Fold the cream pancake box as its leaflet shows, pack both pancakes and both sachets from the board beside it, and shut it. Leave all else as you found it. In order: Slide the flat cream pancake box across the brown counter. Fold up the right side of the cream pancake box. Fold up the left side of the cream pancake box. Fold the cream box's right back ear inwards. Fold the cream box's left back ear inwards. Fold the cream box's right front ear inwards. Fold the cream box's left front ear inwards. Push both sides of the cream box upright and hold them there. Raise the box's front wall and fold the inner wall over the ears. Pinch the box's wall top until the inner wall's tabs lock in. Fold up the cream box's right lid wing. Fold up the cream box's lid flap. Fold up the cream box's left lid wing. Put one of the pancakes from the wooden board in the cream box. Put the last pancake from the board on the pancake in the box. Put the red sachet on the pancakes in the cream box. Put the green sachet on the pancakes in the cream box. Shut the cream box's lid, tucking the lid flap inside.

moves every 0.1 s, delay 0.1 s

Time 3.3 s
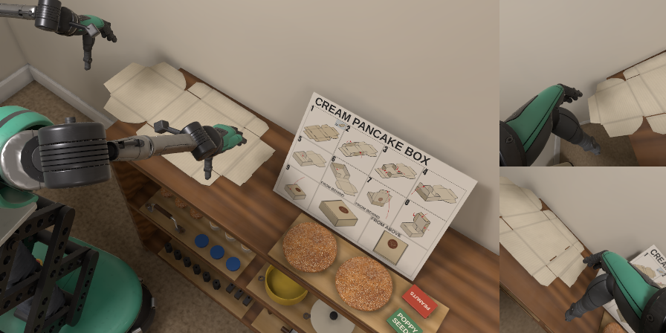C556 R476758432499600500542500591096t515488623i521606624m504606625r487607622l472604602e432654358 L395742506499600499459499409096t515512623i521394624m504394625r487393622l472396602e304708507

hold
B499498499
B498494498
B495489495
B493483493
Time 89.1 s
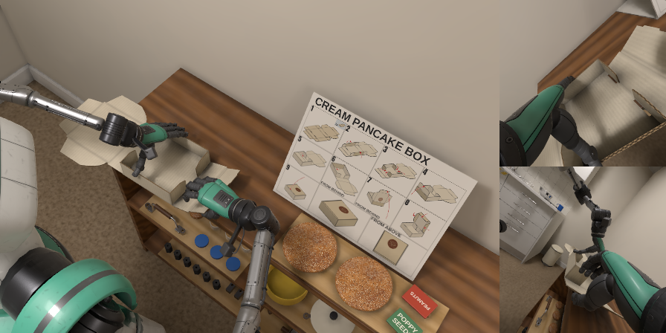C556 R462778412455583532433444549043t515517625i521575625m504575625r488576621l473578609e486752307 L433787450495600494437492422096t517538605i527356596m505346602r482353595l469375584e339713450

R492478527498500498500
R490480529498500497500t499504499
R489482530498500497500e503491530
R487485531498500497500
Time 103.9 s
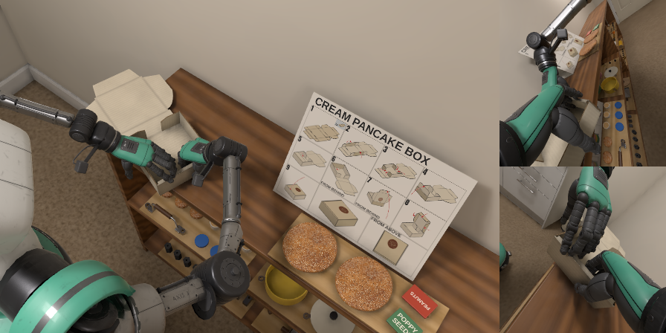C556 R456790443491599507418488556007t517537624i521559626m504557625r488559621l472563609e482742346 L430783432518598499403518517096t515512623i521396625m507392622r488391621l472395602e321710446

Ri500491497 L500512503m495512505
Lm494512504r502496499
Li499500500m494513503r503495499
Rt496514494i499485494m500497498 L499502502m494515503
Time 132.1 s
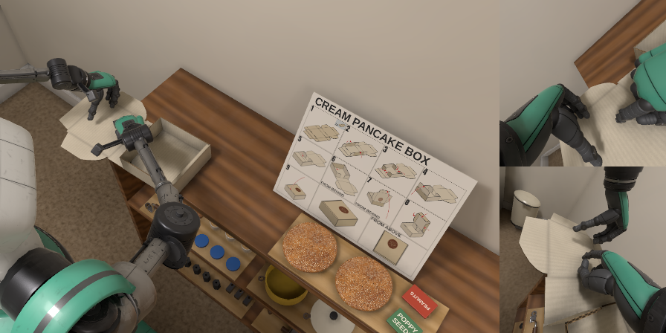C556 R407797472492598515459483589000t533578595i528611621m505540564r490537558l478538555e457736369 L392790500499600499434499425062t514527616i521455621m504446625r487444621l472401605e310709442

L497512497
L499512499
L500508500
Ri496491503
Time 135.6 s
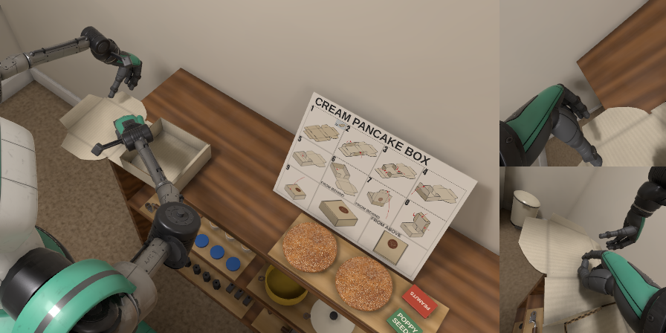C556 R407797473492598515459483589000t533578595i529610622m505540564r490537558l478538555e457736369 L405793520485597479441474423062t514527616i521455621m504446625r487444621l472401605e349716449

L500521502
Ri496490503 L497512496
Ri496489503 L493505491
L491501489e476490502
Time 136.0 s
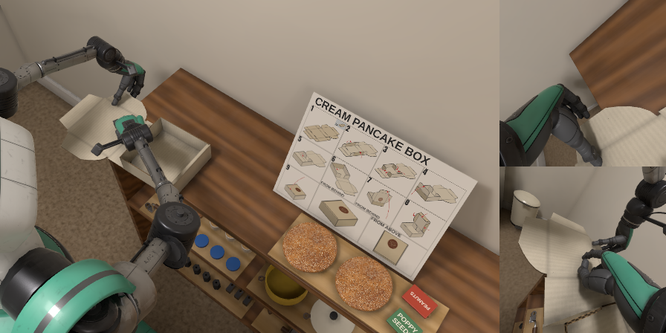C556 R407797473492598515459483589000t533578595i529610621m505540564r490537558l478538555e457736369 L404800519483596479441473424062t514527616i521455621m504446625r487444621l472401605e347718449

Ri496489504 L492500489
Ri496488504 L496495493500500499500
L498491497501500499500
Ri496490504 L499488499502500498500
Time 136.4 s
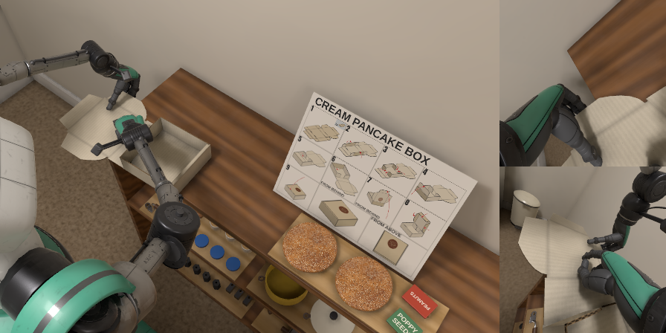C556 R407797473492598515459483589000t533578595i529610621m505540564r490537558l478538555e457736369 L401799515484597480441475423064t514527616i521450623m504446625r487444621l472401605e340714450

L499487499502500498500
L500491499
hold
Ri496491503
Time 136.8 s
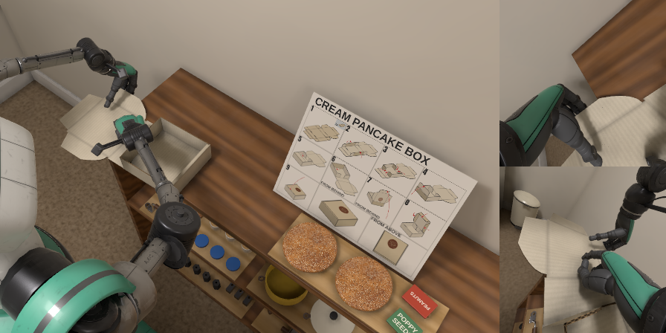C556 R407797473492598515459482589000t533578595i529610622m505540564r490537558l478538555e457736369 L401795515486597482441478423065t514527616i521450623m504446625r487444621l472401605e337713450

hold
L500497500501500499500
Ri496491502 L498492496503500498500
Ri496492502 L495486492505500496500
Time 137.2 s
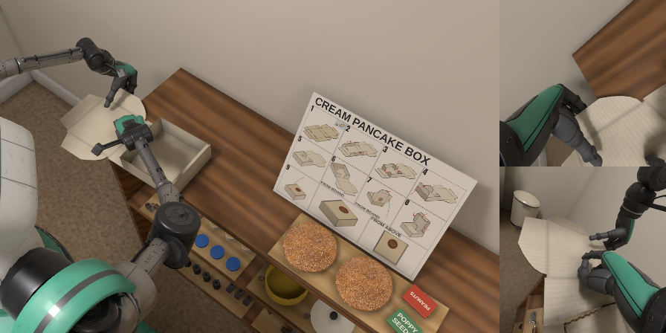C556 R408797473492598515459482589000t533578595i529610622m505540564r490537558l478538555e457736369 L401794514487598483441479422065t514527616i521450623m504446625r487444621l472401605e336712450

Ri496491502 L494486490505500495500
L495488491505500496500
L495491491505500496500
Ri495490503 L494492491505500496500
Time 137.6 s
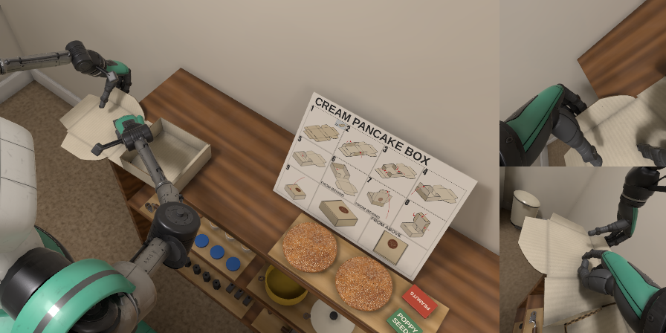C556 R407797473492598515459483589000t533578595i529610621m505540564r490537558l478538555e457736369 L398789510494599492440490421065t514527616i521448624m504446625r487444621l472401605e323709447

Ri495489504 L493493490505500496500
L494494489505501496500
L494496489
Ri496490503 L494498490
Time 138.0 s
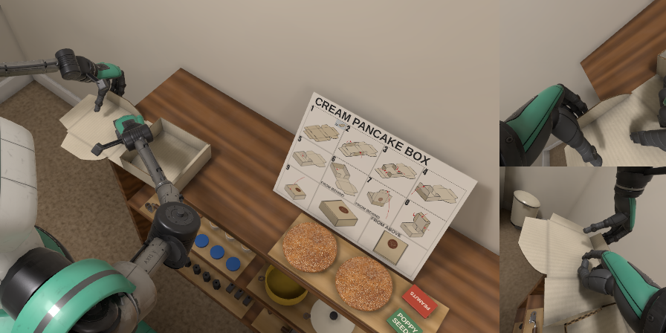C556 R407797473492598515459483589000t533578595i528610621m505540564r490537558l478538555e457736369 L396787506499600499439498421066t514527616i521447624m504446625r487444621l472401605e315708444

L494500491
L494501491
L493503491
L493505491
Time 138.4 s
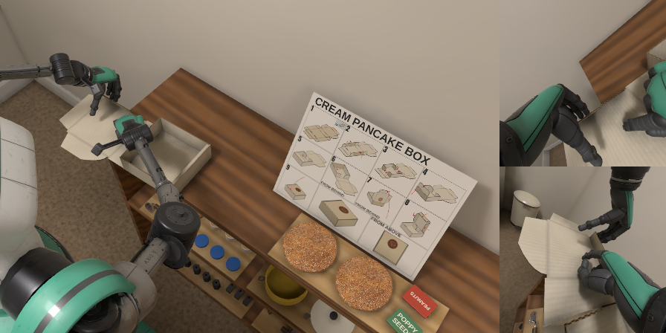C556 R407797473492598515459483589000t533578595i529610621m505540564r490537558l478538555e457736369 L393787502499600499439499421066t514527616i521448624m504446625r487444621l472401605e311708442

L494508491e493498496
L494510492i499508496e495498497
L494511493
Ri496491504 L495513494
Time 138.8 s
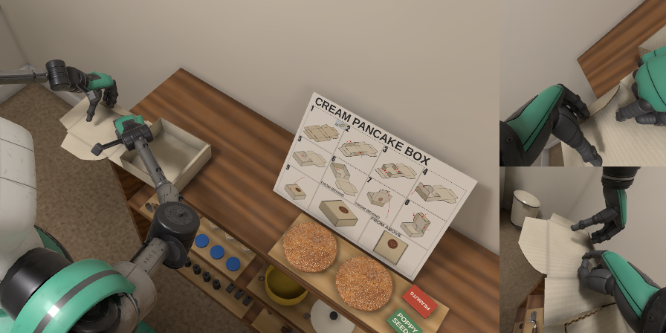C556 R407797473492598515459483589000t533578595i528610621m505540564r490537558l478538555e457736369 L391790499499600499439499421064t514527616i521451622m504446625r487444621l472401605e309707441

L496514496
L498514498
Ri497490503 L499511500m500502500
Ri497489503 L499507500m500502500
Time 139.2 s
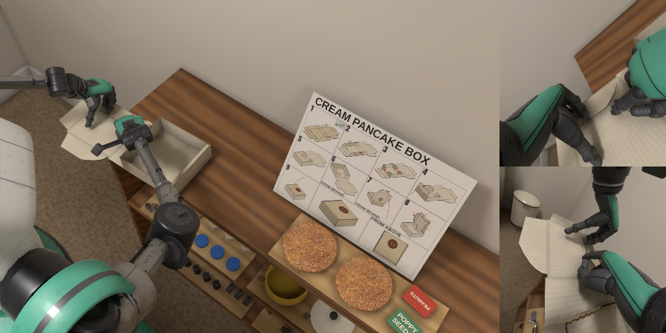C556 R407797473492598515459483589000t533578595i528610622m505540564r490537558l478538555e457736369 L390793498499600499439499421062t514527616i520456620m504445625r487444621l472401605e309708441

Lm500502501
Ri497492503 Lm500501502
Ri497491503
Lm500500502
Lm500499502
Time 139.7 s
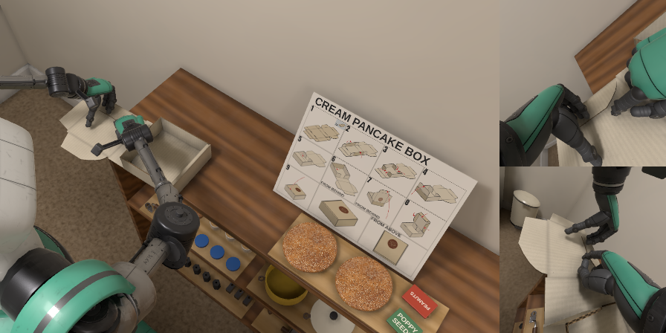C556 R408797472492598515459483590000t533578595i529610622m505540564r490537558l478538555e457736369 L390793498499600500439499421061t514527616i520456620m504446626r487444621l472401605e309708441

Ri497492502 L499505500m500498501
L502495505m500497500
Ri497491502 L506485512m500497499
L511483517
